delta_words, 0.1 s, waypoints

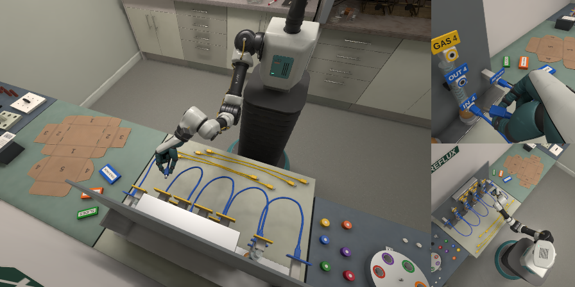R -207 652 335, -4 79 -62, -100 -4 2, 2, tips 16 36 124, 16 60 125, 7 45 63, -10 43 56, -22 42 51. Base. Camera 1679, -3 82 57, 100 4 0

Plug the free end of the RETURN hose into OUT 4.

R left 7 down 3 near 10 cw 9 tipright 1 close 2t502530486i505471486m500500500r500500500l501499501 B500500500
